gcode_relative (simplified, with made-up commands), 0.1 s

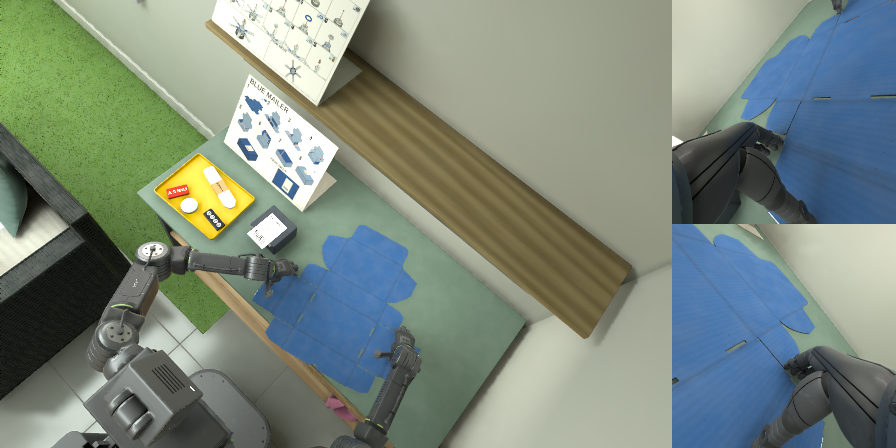R 645 -300 16, -7 -3 -100, 92 39 -8, 81, tips 13 -11 103, 18 90 104, 3 90 105, -11 90 102, -24 88 86. L 548 121 15, -7 3 -100, -95 32 8, 81, tips 13 11 103, 18 -89 104, 4 -90 105, -11 -90 102, -24 -88 86. Base. Camera 186 -206 1505, 39 20 -90, 67 -73 12

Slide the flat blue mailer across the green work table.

T1 G91 G1 X-6.7 Y2.0 Z-0.1 A0.0 B0.0 C-0.5 S80.6
T2 G91 G1 X-1.8 Y6.0 Z-0.5 A0.0 B0.1 C-1.5 S80.6
